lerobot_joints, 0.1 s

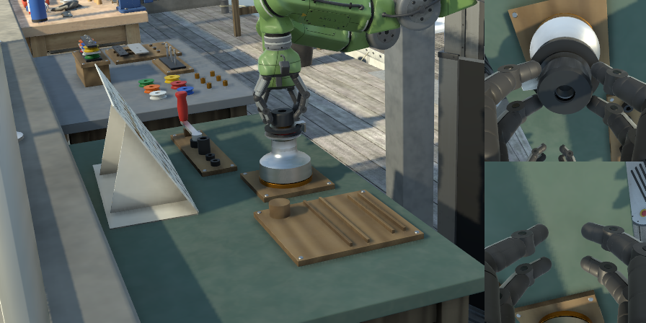R joints 11 -19 35 92 127 138 -27, 403 -261 78, 0 0 -100, -80 60 0, 30, tips 18 -23 146, 18 23 146, -18 23 146, -18 -22 146. L joints -30 24 39 41 132 132 -51, 551 -71 170, 0 0 -100, 85 -53 0, 44, tips 19 31 146, 18 -30 146, -18 -30 146, -18 30 146. Torso joints 813. Base. Camera 1636 1261 686, -55 -76 -34, -79 61 -7
{"right_j1.pos": 11.0, "right_j2.pos": -19.3, "right_j3.pos": 35.4, "right_j4.pos": 92.2, "right_j5.pos": 127.2, "right_j6.pos": 138.3, "right_j7.pos": -27.2, "right_grip.pos": 23, "right_thumb_x.pos": 18.1, "right_thumb_y.pos": -22.7, "right_thumb_z.pos": 146.2, "right_index_x.pos": 18.4, "right_index_y.pos": 22.9, "right_index_z.pos": 146.4, "right_middle_x.pos": -18.4, "right_middle_y.pos": 23.1, "right_middle_z.pos": 146.5, "right_ring_x.pos": -18.4, "right_ring_y.pos": -22.3, "right_ring_z.pos": 146.2, "left_j1.pos": -29.6, "left_j2.pos": 24.2, "left_j3.pos": 38.8, "left_j4.pos": 41.5, "left_j5.pos": 132.1, "left_j6.pos": 131.6, "left_j7.pos": -50.5, "left_grip.pos": 35, "left_thumb_x.pos": 18.9, "left_thumb_y.pos": 30.5, "left_thumb_z.pos": 146.1, "left_index_x.pos": 18.4, "left_index_y.pos": -30.0, "left_index_z.pos": 146.3, "left_middle_x.pos": -18.4, "left_middle_y.pos": -29.5, "left_middle_z.pos": 146.1, "left_ring_x.pos": -18.4, "left_ring_y.pos": 30.0, "left_ring_z.pos": 146.0, "t1.pos": 813.1, "forward.pos": 0.0, "left.pos": 0.0, "turn_left.pos": 0.0}

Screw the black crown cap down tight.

{"right_j1.pos": 11.0, "right_j2.pos": -19.3, "right_j3.pos": 35.4, "right_j4.pos": 92.2, "right_j5.pos": 127.2, "right_j6.pos": 138.3, "right_j7.pos": -27.2, "right_grip.pos": 23, "right_thumb_x.pos": 18.1, "right_thumb_y.pos": -22.8, "right_thumb_z.pos": 146.2, "right_index_x.pos": 18.4, "right_index_y.pos": 23.5, "right_index_z.pos": 146.5, "right_middle_x.pos": -18.4, "right_middle_y.pos": 23.2, "right_middle_z.pos": 146.4, "right_ring_x.pos": -18.4, "right_ring_y.pos": -22.7, "right_ring_z.pos": 146.3, "left_j1.pos": -29.6, "left_j2.pos": 25.4, "left_j3.pos": 34.9, "left_j4.pos": 45.3, "left_j5.pos": 130.5, "left_j6.pos": 133.8, "left_j7.pos": -24.9, "left_grip.pos": 35, "left_thumb_x.pos": 18.8, "left_thumb_y.pos": 30.7, "left_thumb_z.pos": 146.1, "left_index_x.pos": 18.4, "left_index_y.pos": -29.5, "left_index_z.pos": 146.0, "left_middle_x.pos": -18.4, "left_middle_y.pos": -29.6, "left_middle_z.pos": 146.0, "left_ring_x.pos": -18.4, "left_ring_y.pos": 30.1, "left_ring_z.pos": 145.9, "t1.pos": 813.1, "forward.pos": 0.0, "left.pos": 0.1, "turn_left.pos": 0.0}
